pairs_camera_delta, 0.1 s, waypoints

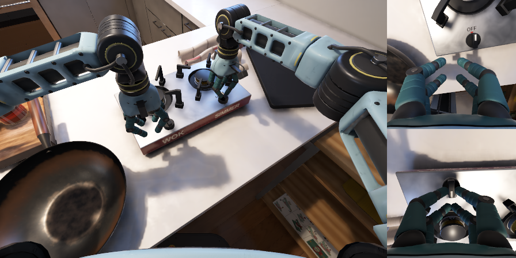R 96 -136 622, -1 61 79, -87 39 -31, 10, tips 18 -13 130, 19 13 131, -19 6 131, -19 -8 131. L -116 -9 466, 0 57 82, 94 -29 20, 19, tips 19 18 131, 19 -18 131, -19 -18 131, -19 17 131. Base. Head 0 55. Camera 523, 0 -57 -82

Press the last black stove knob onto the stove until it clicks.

R: position x=+0 y=-6 z=-8 rotation rx=+0.0 ry=-0.2 rz=+0.0 grip=+19 thumb thumb_x=+0 thumb_y=-11 thumb_z=+1 index index_x=+0 index_y=+9 index_z=+0 middle middle_x=+0 middle_y=+14 middle_z=+0 ring ring_x=+0 ring_y=-13 ring_z=+0 | L: position x=+0 y=+0 z=+0 grip=-1 thumb thumb_x=+0 thumb_y=+0 thumb_z=+0 index index_x=+0 index_y=+0 index_z=-1 middle middle_x=+0 middle_y=+0 middle_z=+0 ring ring_x=+0 ring_y=+0 ring_z=+0 | base forward=+0 left=+0 turn_left=+0.0 | head pan=+0.4 tilt=-0.2
